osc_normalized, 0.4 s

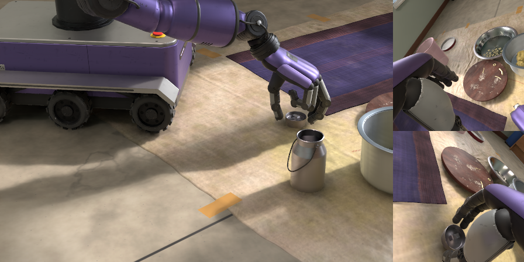R 713 -148 38, 0 0 -100, 100 0 0, 75, tips 26 31 218, 41 133 219, 11 133 219, -17 70 116, -37 68 105. L 774 -34 445, 0 0 -100, -100 0 0, 168, tips 26 18 216, 37 -182 218, 7 -183 219, -22 -184 213, -49 -181 180. Camera 676 -2007 1014, -13 86 -49, 99 14 -3

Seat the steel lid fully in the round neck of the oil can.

[-0.001, 0.005, -0.001, 0.000, 0.000, 0.000, 0.18, 0.000, 0.039, 0.000, 0.000, -0.032, 0.000, 0.000, -0.025, 0.000, 0.000, 0.000, 0.000, 0.000, 0.000, 0.000, 0.000, 0.000, 0.000, 0.000, 0.000, 0.000, -1.00, 0.000, 0.000, 0.000, 0.000, 0.000, 0.000, 0.000, 0.000, 0.000, 0.000, 0.000, 0.000, 0.000, 0.000, 0.000]
